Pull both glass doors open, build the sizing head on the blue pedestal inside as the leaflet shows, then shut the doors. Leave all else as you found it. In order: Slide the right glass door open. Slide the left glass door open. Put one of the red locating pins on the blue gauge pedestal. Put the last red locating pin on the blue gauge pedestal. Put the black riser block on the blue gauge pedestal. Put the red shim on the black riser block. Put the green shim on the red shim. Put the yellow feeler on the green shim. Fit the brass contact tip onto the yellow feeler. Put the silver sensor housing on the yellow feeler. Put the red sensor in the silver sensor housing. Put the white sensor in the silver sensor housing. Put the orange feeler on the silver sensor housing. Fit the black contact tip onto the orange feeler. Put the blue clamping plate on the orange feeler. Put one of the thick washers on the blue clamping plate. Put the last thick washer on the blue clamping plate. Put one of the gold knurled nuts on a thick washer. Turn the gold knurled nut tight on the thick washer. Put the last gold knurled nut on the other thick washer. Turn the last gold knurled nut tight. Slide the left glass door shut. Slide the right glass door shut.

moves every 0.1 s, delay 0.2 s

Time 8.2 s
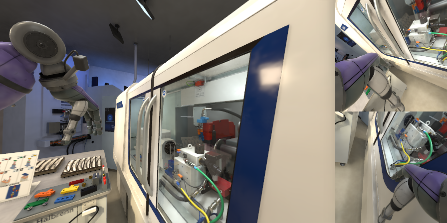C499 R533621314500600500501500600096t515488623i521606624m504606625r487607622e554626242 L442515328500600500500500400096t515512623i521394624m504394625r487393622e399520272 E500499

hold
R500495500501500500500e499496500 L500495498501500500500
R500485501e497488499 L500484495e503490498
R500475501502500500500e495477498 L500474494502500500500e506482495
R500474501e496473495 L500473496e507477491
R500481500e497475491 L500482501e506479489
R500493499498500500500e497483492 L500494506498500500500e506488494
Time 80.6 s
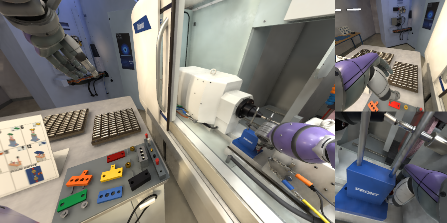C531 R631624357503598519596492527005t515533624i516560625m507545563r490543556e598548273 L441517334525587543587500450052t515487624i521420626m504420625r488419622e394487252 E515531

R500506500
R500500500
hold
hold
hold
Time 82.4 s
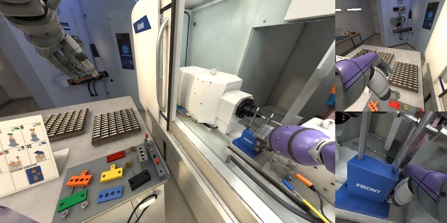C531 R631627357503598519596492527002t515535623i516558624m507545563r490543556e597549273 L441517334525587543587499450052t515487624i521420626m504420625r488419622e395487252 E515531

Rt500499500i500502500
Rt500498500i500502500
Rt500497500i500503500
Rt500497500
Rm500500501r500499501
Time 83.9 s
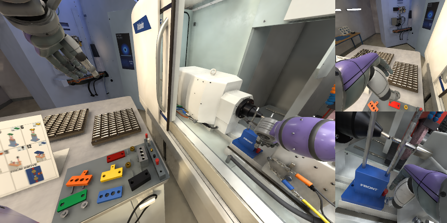C531 R619610351503598520596491527013t514527624i515567625m507543569r490540563e606534266 L441517334525587543587499450052t515487624i521420626m504420625r488419622e394487252 E515531

R484450493m499500502e504474490
R486448494m499500502e503474491
R488449495m500500502e501475492
R488448495m500501502e499475492
R489450495e498477492
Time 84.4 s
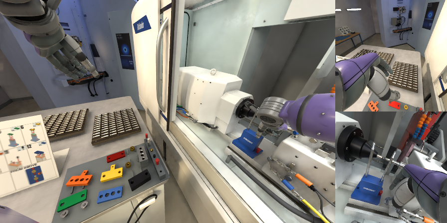C531 R610585346503598519596492527013t514527625i515567625m506543573r490540566e608520260 L441517334525587543587499450052t515487624i521420626m504420625r488419622e394487252 E515531

R489455495e497480494
R491463496e497484496
R493470497e497487497
R496481498
R498491499
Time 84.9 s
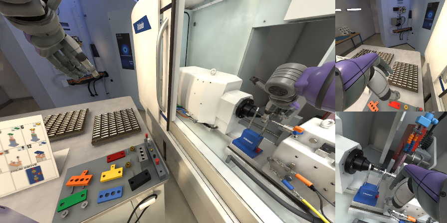C531 R605562344503598519596492527013t514527625i515567625m506543574r490540566e607511257 L441517334525587543587499450052t515487624i521420626m504420625r488419622e395487252 E515531

hold
hold
R500500498
R497503486499501501500
R495507472497503501500
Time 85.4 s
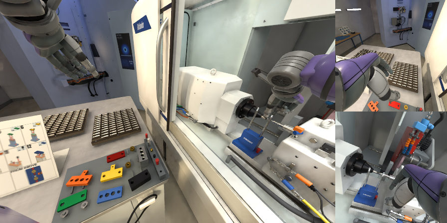C531 R604559343503598519596492527013t514527625i515567625m506543574r490540566e607510257 L441517334525587543587499450052t515487624i521420626m504420625r488419622e394487252 E515531

R494514460495505501500
R493522454494506501500e513503481
R493531454493507502500e511506485
R493538459492508502500
R494543464493506502500
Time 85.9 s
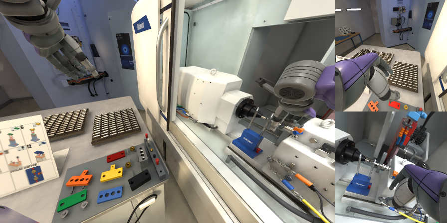C531 R601568324502599511598496520013t514527625i515567625m506543574r490540566e613512249 L441517334525587543587499450052t515487624i521420626m504420625r488419622e394487252 E515531

R495548467495505502500
R495549468496503501500e507518495
R495548470497503501500e505517497
R495544473497502501500e504517498
R495541475498502501500e504518499
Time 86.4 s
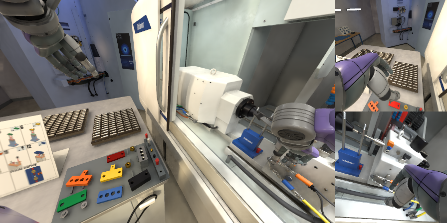C531 R598591307501600503599499512013t514527625i515567625m506543574r490540566e617520246 L441517334525587543587500450052t515487624i521420626m504420625r488419622e394487252 E515531

R496534479498501500500
R497526484499501500500
R498514492
hold
hold
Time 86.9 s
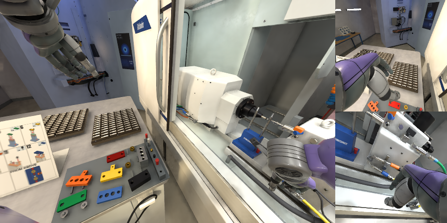C531 R596607297500600501600500510013t514527625i515567625m506543574r490540566e618527246 L441517334525587543587500450052t515487624i521420626m504420625r488419622e394487252 E515531

hold
B496500504
B484501515
B470502528
R499498496500500500500 B462503534
B468502529
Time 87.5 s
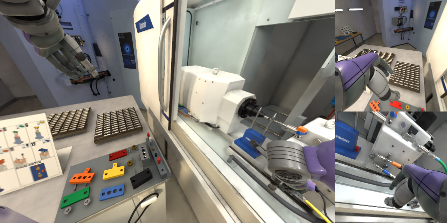C531 R596607297500600500600500510013t514527625i515567625m506543574r490540566e617527244 L441517334525587542587499450052t515487624i521420626m504420625r488419622e394487250 E515531

R500500499 B482501514
B491501499
B487502487
B475503479
B462505471
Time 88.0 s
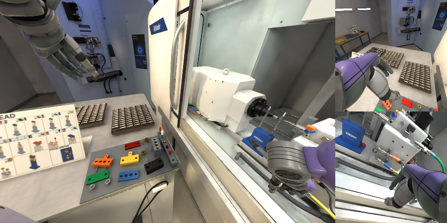C531 R596607296500600500600500510013t514527625i515567625m506543574r490540566e617527244 L441518334525587542587499450052t515487624i521420626m504420625r488419622e393487250 E515531

B451507464
B443509458
B438510454
B434511450
B430512447
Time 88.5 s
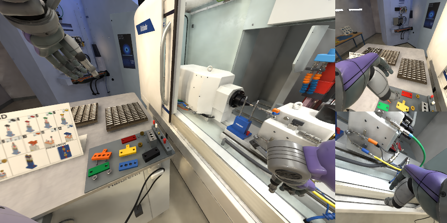C531 R596607297500600500600500510013t514527625i515567625m506543574r490540566e618527245 L441517334525587543587500450052t515487624i521420626m504420625r488419622e394487252 E515531

B430512447
B432511449
B436510452
B442509456
B449508461
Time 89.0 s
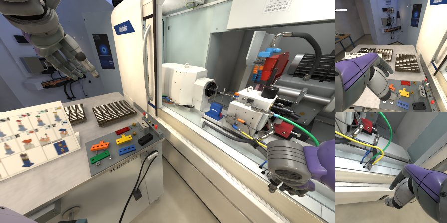C531 R596607297500600501600500510013t514527625i515567625m506543574r490540566e618528246 L441517334525587543587500450052t515487624i521420626m504420625r488419622e395487253 E515531

B457507467
B467505475
B477503483
hold
hold
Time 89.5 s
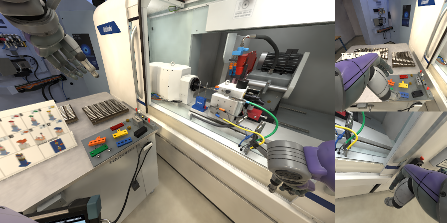C531 R596607297500600501600500510013t514527625i515567625m506543574r490540566e619528246 L441517334525587543587500450052t515487624i521420626m504420625r488419622e395487253 E515531

hold
hold
hold
hold
hold
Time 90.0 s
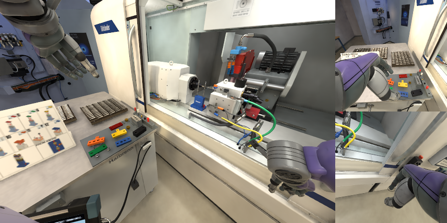C531 R596607297500600500600500510013t514527625i515567625m506543574r490540566e618527246 L441517334525587543587499450052t515487624i521420626m504420625r488419622e394487252 E515531

hold
hold
hold
R498500502500499500500
R496502505500497501500
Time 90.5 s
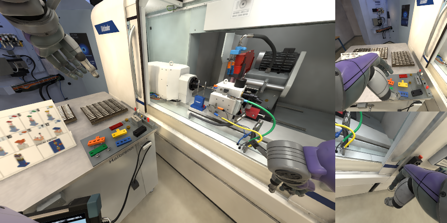C531 R596607297500600500600500510013t514527625i515567625m506543574r490540566e618527246 L441517334525587543587499450052t515487624i521420626m504420625r488419622e394487252 E515531

R493504508500495501500e499507504
R491506510500494501500e499512504
R488507512500492502500e498514506
R485508515500490503500e497514507
R482510516500489503500e497518509
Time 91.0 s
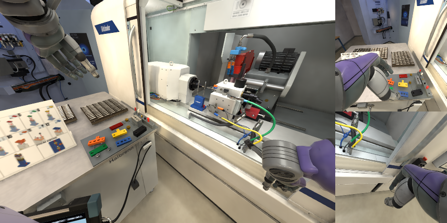C531 R592609302498600500598502519013t514527625i515567625m506543574r490540566e617531248 L441517334525587543587500450052t515487624i521420626m504420625r488419622e394487252 E515531

R479510518501488503500e496521509
R477512519501487504500e495524508
R476512520501487504500e494526507
R475514519501487504500e493529506
R473517518502486505500e493534504
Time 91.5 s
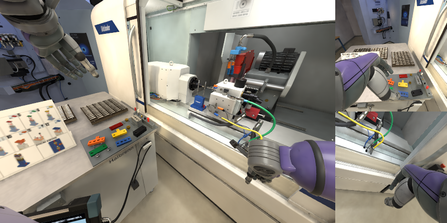C531 R581614311492600499592508539013t514527625i515567625m506543574r490540566e615542253 L441517334525587543587500450052t515487624i521420626m504420625r488419622e394487252 E515531

R474516518502487505500e492536501
R476517517502487505500e491538499
R478518516503488505500e489540496
R481521513503490505500e488542492
R486522511502491504500e486542488
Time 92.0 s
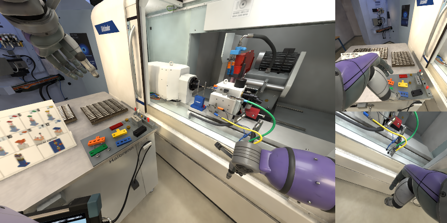C531 R568623320484599498579514560013t514527625i515567625m506543574r490540566e610561254 L441517334525587543587499450052t515487624i521420626m504420625r488419622e394487252 E515531

R492523507501493503500e485542484
R498527503501495503500e484543479 L500500500
R505531498500496502500e484542475
R512535492499498500500e482540471
R517538486498499499500e481537467
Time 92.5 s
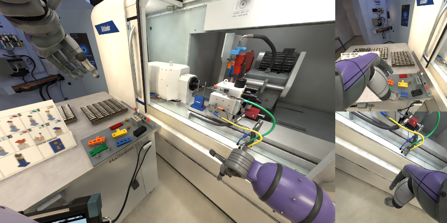C531 R565636323478598497570518569013t514527625i515567625m506543574r490540566e602582245 L441517334525587543587499450052t515487624i521420626m504420625r488419622e394487252 E515531

R520542479496500499500e479536463
R522546473495501500500e476534461
R522548466495501500500e474531458
R520547462496501500500e473526457
R517549456496502500500e470522457
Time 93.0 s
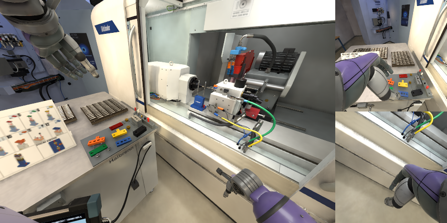C531 R575657311478597490570523567013t514527625i515567625m506543574r490540566e591600227 L441517334525587543587499450052t515487624i521420626m504420625r488419622e394487252 E515531

R516550450495502500500e468519456
R516547445495502500500e467515456
R516546439494502499500e468510457
R516543433493502498500e469506458
R515539428492502497500e470502459
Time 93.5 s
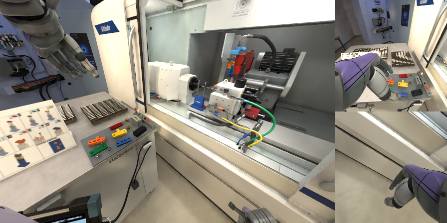C531 R584682284477596481572529563013t514527625i515567625m506543574r490540566e575609204 L441517334525587543587499450052t515487624i521420626m504420625r488419622e394487252 E515531

R514534426492502497500e472499462
R513529425491502497500e474496465
R511524426490502496500e476494469
R509519431491501496500e479493473
R507514436492501497500e481492475
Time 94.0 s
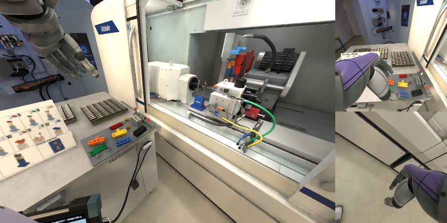C531 R591699246481593467575535555013t514527625i515567625m506543574r490540566e562608186 L441517334525587543587499450052t515487624i521420626m504420625r488419622e394487252 E515531

R505510443492501498500e484493480
R504507454493500498500e488494485
R503504466495500498500e491495489
R502502476497500499500e494496492
R501501487498500500500
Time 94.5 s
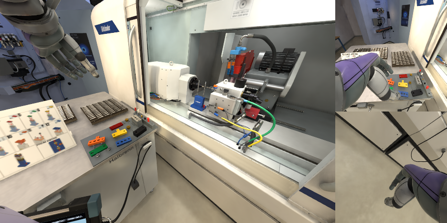C531 R594704219484589456577538550013t514527625i515567625m506543574r490540566e554604176 L441517334525587543587499450052t515487624i521420626m504420625r488419622e394487252 E515531

hold
hold
hold
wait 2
E505500
E526501
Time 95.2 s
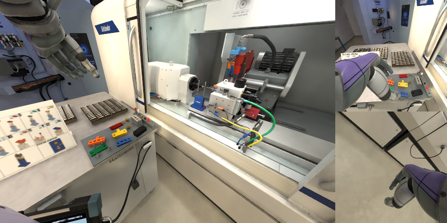C531 R594704216484588455577539550013t514527625i515567625m506543574r490540566e554604175 L441517335525587543587499450052t515487624i521420626m504420625r488419622e395487252 E515531

E555501
E579502
E583502
E564501
hold
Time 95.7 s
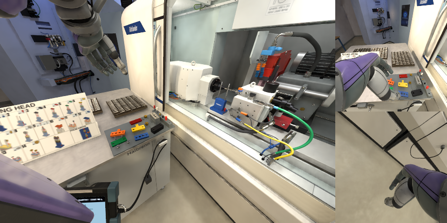C531 R588704192473588461588539528013t514527625i515567625m506543574r490540566e539604163 L471517346535587535571499430052t515487624i521420626m504420625r488419622e405487279 E530531

hold
hold
hold
hold
hold
